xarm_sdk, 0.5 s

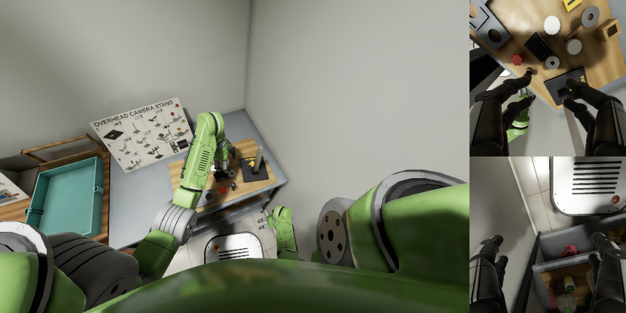R 216 -249 647, 0 0 -100, 0 100 0, 126, tips 18 -74 147, 18 74 147, -18 74 147, -18 -74 147. L 447 -21 1041, -2 -18 -98, 91 -41 5, 52, tips 18 34 146, 18 -34 147, -18 -34 146, -18 34 147. Base. Head -7 59. Camera 99 -10 1666, 51 -7 -85, -13 -99 0
right.set_servo_cartesian([216.3, -249.3, 647.3, 179.9, -0.1, 180.0])
right.set_gripper_position(850)
right.move_thumb(18.4, -73.9, 146.7)
right.move_index(18.4, 73.7, 146.7)
right.move_middle(-18.4, 73.7, 146.7)
right.move_ring(-18.4, -73.7, 146.7)
left.set_servo_cartesian([447.4, -21.1, 1041.5, 176.8, 10.0, 65.0])
left.set_gripper_position(350)
left.move_thumb(18.0, 33.8, 146.3)
left.move_index(18.4, -34.1, 146.8)
left.move_middle(-18.4, -34.0, 146.3)
left.move_ring(-18.4, 34.0, 146.8)
base.move(0.0, 0.0, 0.0)
head.move(-7.3, 58.7)

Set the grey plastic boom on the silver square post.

right.set_servo_cartesian([216.4, -249.1, 647.4, 179.9, -0.1, 180.0])
right.move_thumb(18.4, -73.8, 146.7)
right.move_index(18.4, 73.6, 146.7)
right.move_middle(-18.4, 73.6, 146.7)
right.move_ring(-18.4, -73.6, 146.7)
left.set_servo_cartesian([449.3, 87.6, 996.4, 178.3, 4.4, 30.9])
left.set_gripper_position(352)
left.move_thumb(18.0, 33.9, 146.3)
left.move_index(18.4, -34.3, 146.8)
left.move_middle(-18.4, -34.2, 146.3)
left.move_ring(-18.4, 34.1, 146.8)
base.move(0.1, -0.1, 0.0)
